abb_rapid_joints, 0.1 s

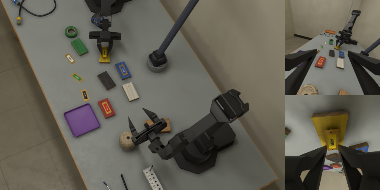R joints 64 -2 139 1 9 0, 218 -142 37, 24 49 -84, -90 44 1, 23. L joints -3 -16 146 83 84 61, 277 281 209, 6 -98 -16, -98 -9 16, 66. Camera 692 787 1603, -30 -36 -88, -88 46 11
T_ROB_R: MoveAbsJ [64.2,-1.6,139.3,0.8,9.2,-0.3], vmax, fine, tool0;
T_ROB_R: g_MoveTo 23.1;
T_ROB_L: MoveAbsJ [-3.4,-16.4,145.7,82.8,83.8,60.6], vmax, fine, tool0;
T_ROB_L: g_MoveTo 66.0;

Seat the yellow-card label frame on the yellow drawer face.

T_ROB_R: MoveAbsJ [64.2,-1.3,139.4,1.2,9.2,-1.0], vmax, fine, tool0;
T_ROB_R: g_MoveTo 20.7;
